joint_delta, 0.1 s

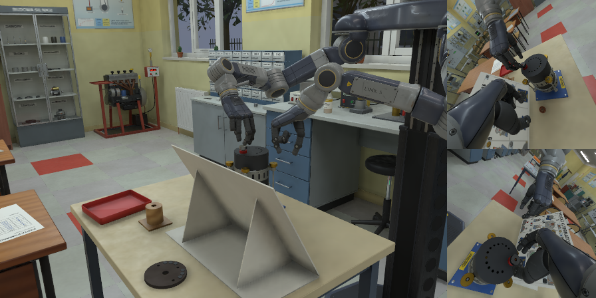R joints 26 68 -57 55 88 -90 -70, 577 -130 1064, 0 0 -100, -3 100 0, 33, tips 15 23 124, 23 71 125, 6 71 126, -10 40 66, -21 39 60. L joints 32 65 -74 90 66 -67 -4, 523 32 1061, 0 0 -100, -58 82 0, 17, tips 15 -24 124, 15 -70 125, 6 -43 74, -10 -41 66, -21 -39 59. Torso joints 702. Base. Camera 1110 864 1360, -41 -87 -28, -90 43 -3

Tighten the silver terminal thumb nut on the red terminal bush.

R500497499499499502497500t500500500i500500500m500499499r500500500l500499500 L500500500500500500500499t500500500i500500500m500500500r500500500l500500500 B500500500
